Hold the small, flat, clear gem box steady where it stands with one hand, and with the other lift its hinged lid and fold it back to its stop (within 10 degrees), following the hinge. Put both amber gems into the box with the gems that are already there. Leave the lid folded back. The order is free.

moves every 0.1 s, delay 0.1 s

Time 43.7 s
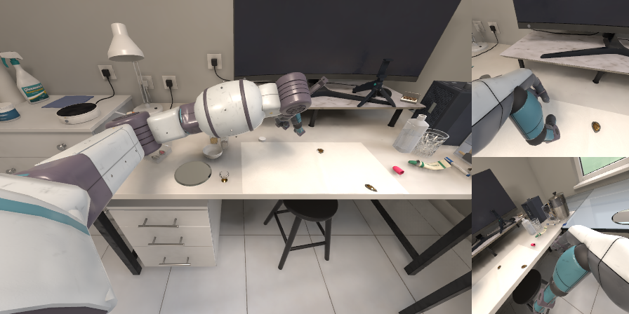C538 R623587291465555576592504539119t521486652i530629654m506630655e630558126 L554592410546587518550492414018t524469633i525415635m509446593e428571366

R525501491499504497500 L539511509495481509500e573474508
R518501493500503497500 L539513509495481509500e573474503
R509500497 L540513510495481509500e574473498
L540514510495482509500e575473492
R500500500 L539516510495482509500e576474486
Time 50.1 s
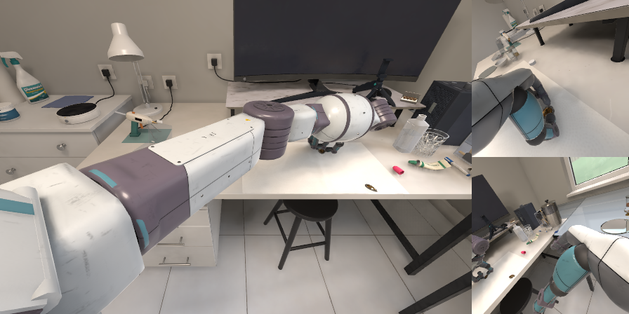C538 R633587287472557577594499535119t521486652i530629654m506630655e628556121 L592623421503599516593503464011t524465634i526422636m509446586e516557349

Lm500500497
L500496500
L500488500m500499498
L494481499501500498500
L483478496504500496500
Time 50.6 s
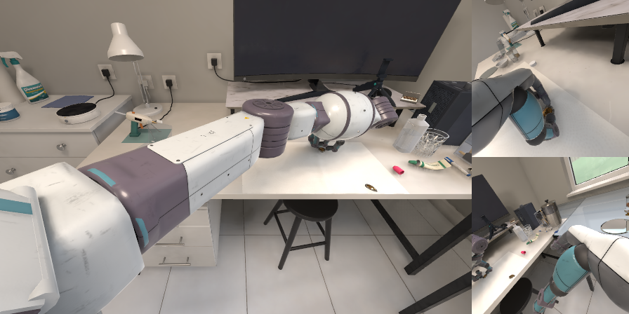C538 R633587287471557577594500535119t521486652i530629654m506630655e628556121 L592620421503599516593503464011t524465634i526422636m509446582e516556350

L470479494506500494500e442488535
L462483491508500492500e432481536
L457487489509500491500e429478532
L451491487510499490500e424485526
L445491486511499488500
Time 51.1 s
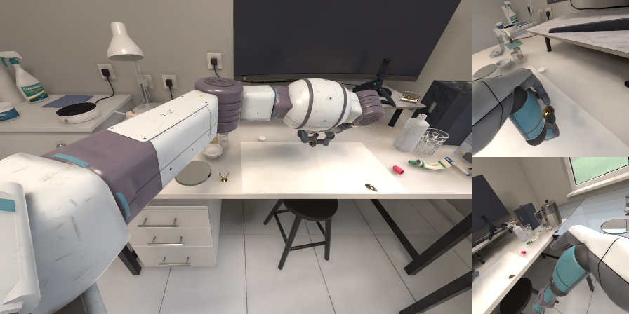C538 R633587287471557577594499535119t521486652i530629654m506630655e628555121 L577611417516594530593496463011t524465634i526422636m509445581e488548365

L440492485512499487500
L438493484512500487500
L439494484513500487500
L440495485513500487500
L440496485512499487500
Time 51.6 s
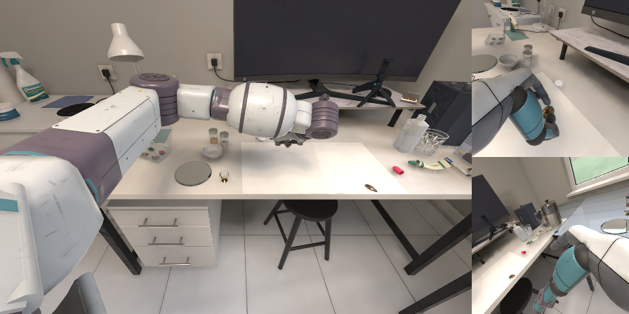C538 R633587287471557577594500535119t521486652i530629654m506630655e628556121 L548606410536578551591484461011t524465634i526422636m509445581e448547372

L439495487512499488500
L439497487511499489500e430499486
L440497489510500490500e432496482
L441497490509500492500
L440496492508500493500
